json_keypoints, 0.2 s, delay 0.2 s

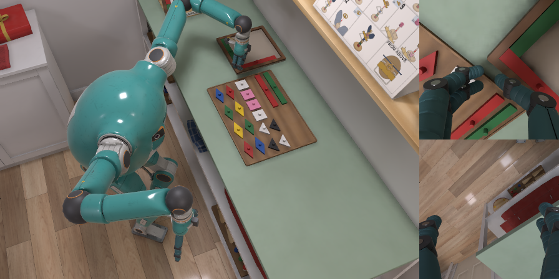R 407 -452 247, 0 0 -100, 0 100 0, 126, tips 0 -75 146, 12 74 147, -12 74 147. L 380 463 75, 0 1 -100, 25 97 1, 14, tips 0 16 145, 12 -15 147, -12 -15 147. Base. Camera 620 -884 1443, -16 54 -82, 96 26 -1
{"right": {"points": [407.1, -452.0, 366.9, 407.1, -525.1, 247.0, 407.1, -379.0, 246.9], "thumb": [0.0, -74.9, 145.6], "index": [11.5, 73.6, 146.7], "middle": [-11.5, 73.6, 146.7]}, "left": {"points": [380.0, 462.0, 195.2, 383.8, 479.3, 75.3, 375.4, 446.4, 75.1], "thumb": [0.0, 16.2, 145.5], "index": [11.5, -14.9, 146.5], "middle": [-11.5, -14.9, 146.5]}, "base": [0.0, 0.0, 0.000]}

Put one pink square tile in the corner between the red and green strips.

{"right": {"points": [407.1, -452.1, 366.9, 407.1, -525.2, 246.9, 407.1, -379.1, 246.9]}, "left": {"points": [424.9, 386.7, 190.0, 433.1, 401.9, 70.0, 416.7, 371.6, 70.0], "thumb": [0.0, 16.3, 145.4], "index": [11.5, -15.0, 146.5], "middle": [-11.5, -15.0, 146.5]}}
